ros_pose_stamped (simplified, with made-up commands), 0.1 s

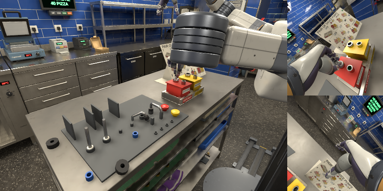R 623 -125 445, 0 0 -100, 100 0 0, 96, tips 15 -12 123, 21 106 124, 4 106 125, -13 107 122, -28 104 102. L 482 25 158, 12 -27 -96, -49 82 -29, 12, tips 15 -32 124, 24 -58 126, 6 -60 125, -10 -42 56, -22 -42 51. Base. Camera 233 792 421, 46 -77 -45, -86 -51 0
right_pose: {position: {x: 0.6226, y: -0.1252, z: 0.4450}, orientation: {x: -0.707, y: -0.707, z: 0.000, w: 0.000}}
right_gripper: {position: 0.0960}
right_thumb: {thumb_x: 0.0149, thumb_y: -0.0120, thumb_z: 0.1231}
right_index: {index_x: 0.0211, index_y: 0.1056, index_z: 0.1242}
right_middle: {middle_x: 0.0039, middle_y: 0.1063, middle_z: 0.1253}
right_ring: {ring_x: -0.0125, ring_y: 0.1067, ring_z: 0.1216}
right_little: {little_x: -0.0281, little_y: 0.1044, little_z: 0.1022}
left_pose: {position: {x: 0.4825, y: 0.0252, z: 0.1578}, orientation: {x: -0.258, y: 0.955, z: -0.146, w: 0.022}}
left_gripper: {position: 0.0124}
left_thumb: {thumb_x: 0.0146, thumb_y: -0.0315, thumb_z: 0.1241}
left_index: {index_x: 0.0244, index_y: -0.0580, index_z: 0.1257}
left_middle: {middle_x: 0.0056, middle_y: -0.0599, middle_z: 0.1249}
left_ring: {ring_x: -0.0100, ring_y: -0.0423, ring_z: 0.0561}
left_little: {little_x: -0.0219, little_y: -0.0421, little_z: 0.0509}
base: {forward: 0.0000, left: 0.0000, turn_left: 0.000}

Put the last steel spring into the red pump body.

right_pose: {position: {x: 0.6227, y: -0.1249, z: 0.4450}, orientation: {x: -0.707, y: -0.707, z: 0.000, w: 0.000}}
left_pose: {position: {x: 0.4852, y: 0.0216, z: 0.1554}, orientation: {x: -0.261, y: 0.961, z: -0.090, w: 0.008}}
left_gripper: {position: 0.0005}
left_thumb: {thumb_x: 0.0159, thumb_y: -0.0447, thumb_z: 0.1198}
left_index: {index_x: 0.0214, index_y: -0.0490, index_z: 0.1227}
left_middle: {middle_x: 0.0066, middle_y: -0.0549, middle_z: 0.1229}
left_ring: {ring_x: -0.0100, ring_y: -0.0433, ring_z: 0.0551}
left_little: {little_x: -0.0215, little_y: -0.0422, little_z: 0.0508}
